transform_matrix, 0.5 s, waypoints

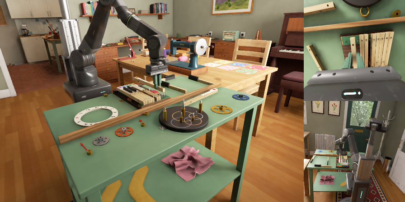R 569 218 82, 0 0 -100, -1 -100 0, 12. Base. Camera 1339 -357 410, -75 52 -39, 59 81 -4
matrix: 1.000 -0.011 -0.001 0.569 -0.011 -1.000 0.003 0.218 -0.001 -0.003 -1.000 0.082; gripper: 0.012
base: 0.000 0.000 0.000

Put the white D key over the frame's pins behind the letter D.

matrix: 1.000 -0.012 -0.002 0.570 -0.012 -1.000 0.003 0.217 -0.002 -0.003 -1.000 0.077; gripper: 0.000
